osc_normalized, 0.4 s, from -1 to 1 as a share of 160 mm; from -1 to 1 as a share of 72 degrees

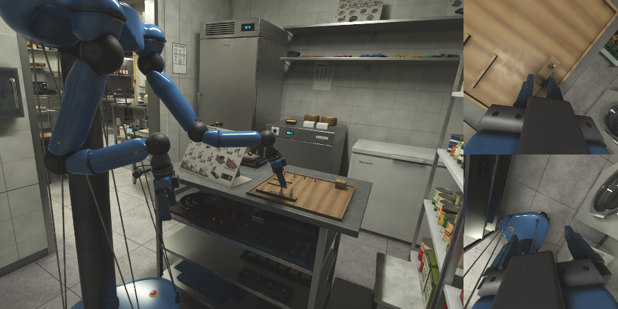R 268 -215 963, 15 0 -99, 8 -100 1, 94. L 708 152 943, 41 -1 -91, -3 -100 0, 30. Base. Camera 477 -1017 1383, -1 96 -26, 100 3 5

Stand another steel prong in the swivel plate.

[0.000, 0.000, 0.000, 0.000, 0.000, 0.000, -1.00, -0.001, 0.003, -0.208, 0.004, 0.000, 0.000, 0.35, 0.000, 0.000, 0.000]
